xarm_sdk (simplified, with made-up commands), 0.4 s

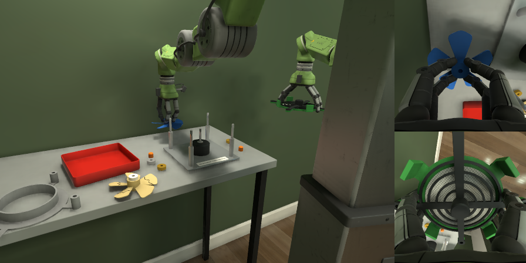R 556 -224 969, 0 0 -100, -76 -65 0, 126, tips 18 -81 142, 18 81 142, -18 82 142, -18 -81 141. L 626 325 910, 0 0 -100, -91 -42 0, 11, tips 19 13 145, 18 -13 145, -18 -12 145, -18 14 145. Base. Camera -398 371 1205, 93 -16 -32, -16 -99 2
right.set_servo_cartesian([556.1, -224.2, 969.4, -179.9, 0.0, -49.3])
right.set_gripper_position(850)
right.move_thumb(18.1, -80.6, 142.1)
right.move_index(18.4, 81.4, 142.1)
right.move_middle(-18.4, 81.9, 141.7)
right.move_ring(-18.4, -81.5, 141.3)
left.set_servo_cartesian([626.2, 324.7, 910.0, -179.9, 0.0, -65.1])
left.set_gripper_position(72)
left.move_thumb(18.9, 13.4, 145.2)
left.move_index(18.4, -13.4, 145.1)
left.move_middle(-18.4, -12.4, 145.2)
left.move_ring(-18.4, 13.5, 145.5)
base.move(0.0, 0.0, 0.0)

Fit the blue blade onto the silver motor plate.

right.set_servo_cartesian([555.9, -224.3, 969.9, -179.9, 0.0, -49.4])
right.move_thumb(16.9, -61.6, 148.2)
right.move_index(19.4, 55.4, 150.1)
right.move_middle(-17.4, 57.8, 149.7)
right.move_ring(-17.4, -59.5, 148.3)
left.set_servo_cartesian([625.9, 324.8, 910.1, -179.9, 0.1, -65.2])
left.set_gripper_position(0)
left.move_thumb(18.7, 8.7, 143.3)
left.move_index(19.4, -2.4, 141.1)
left.move_middle(-17.4, -3.4, 141.2)
left.move_ring(-17.4, 1.5, 140.5)
base.move(-1.0, -0.9, 1.2)
